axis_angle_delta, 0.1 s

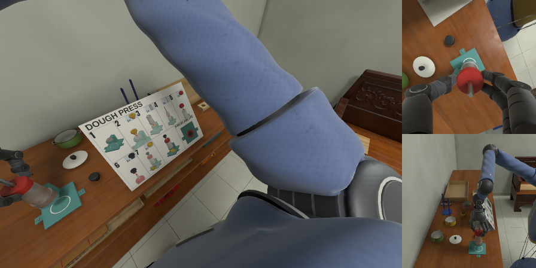R 531 322 980, 0 0 -100, -95 32 0, 49, tips 0 -36 177, 15 36 178, -15 36 178. Base. Camera 124 -43 1354, 58 -36 -73, -52 -85 0

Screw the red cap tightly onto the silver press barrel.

position: 0.0 0.1 0.0; rotation: 0.00 0.00 -1.00 24.5; gripper: 3.4; thumb: 0.0 1.5 -0.4; index: 0.0 -1.2 -0.2; middle: 0.0 -1.3 -0.3
